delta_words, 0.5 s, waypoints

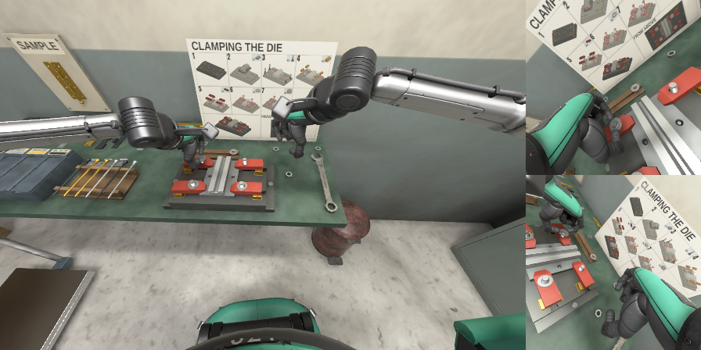R 62 294 340, 0 100 0, -48 0 88, 23, tips 16 20 106, 17 74 107, 6 43 74, -10 40 66, -21 39 60. L -176 355 357, -1 100 4, -4 4 -100, 11, tips 18 -28 107, 18 -63 108, 6 -45 64, -10 -42 57, -22 -41 52. Base. Camera 427, 1 76 65, 100 -1 0

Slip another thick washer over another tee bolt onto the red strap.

R right 0 open 1t500499500i500500500m500500499r500500500l500500500 L down 9 close 11t500498498i500505498m500500500r500500500l501501501 B500500500
